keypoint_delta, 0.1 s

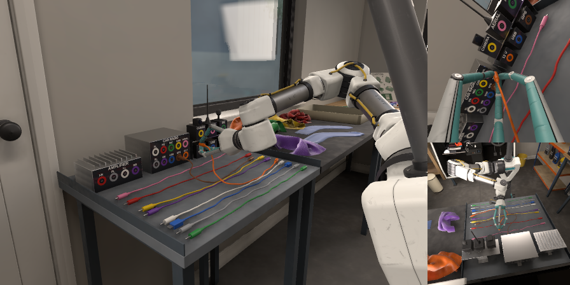R -39 285 999, -57 32 76, 19 95 -25, 5, tips 0 -18 198, 3 2 199, -5 2 199. Base. Camera 357, 0 26 97, 100 0 0

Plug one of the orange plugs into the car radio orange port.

R496532509469490474472499475t500511496i484491493m515492493 B500500500
